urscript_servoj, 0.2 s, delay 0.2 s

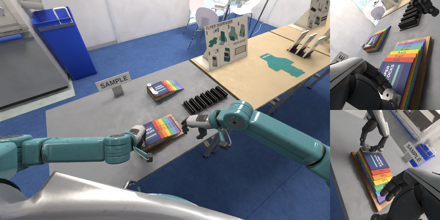R joints 50 34 -71 107 60 -56 -7, 394 -40 118, 0 0 -100, 32 95 0, 39, tips 15 20 124, 21 74 126, 4 74 125. L joints 28 47 -73 133 0 -88 83, 324 167 84, 0 -1 -100, -99 -11 0, 22, tips 15 -28 125, 21 -65 126, 4 -64 125. Torso joints 437. Base. Camera 105 16 637, 60 13 -79, 21 -98 0
servoj([0.8748, 0.5991, -1.2369, 1.8608, 1.0428, -0.9735, -0.1208]) # right
rq_move(151) # right
set_thumb([0.015, 0.020, 0.124]) # right
set_index([0.021, 0.074, 0.126]) # right
set_middle([0.004, 0.074, 0.125]) # right
servoj([0.4815, 0.8190, -1.2662, 2.3213, 0.0036, -1.5356, 1.4565]) # left
rq_move(197) # left
set_thumb([0.015, -0.028, 0.125]) # left
set_index([0.021, -0.065, 0.126]) # left
set_middle([0.004, -0.064, 0.125]) # left
set_torso([0.437])
set_base([0.000, 0.000, 0.0000])

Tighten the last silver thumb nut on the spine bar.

servoj([0.8742, 0.5983, -1.2374, 1.8578, 1.0435, -0.9717, -0.1231]) # right
rq_move(150) # right
set_middle([0.004, 0.075, 0.126]) # right
servoj([0.5221, 0.9038, -1.3003, 2.3229, 0.0596, -1.3407, 1.2997]) # left
rq_move(245) # left
set_thumb([0.017, -0.046, 0.119]) # left
set_index([0.020, -0.054, 0.122]) # left
set_middle([0.004, -0.061, 0.123]) # left
set_base([0.000, 0.000, 0.0001])
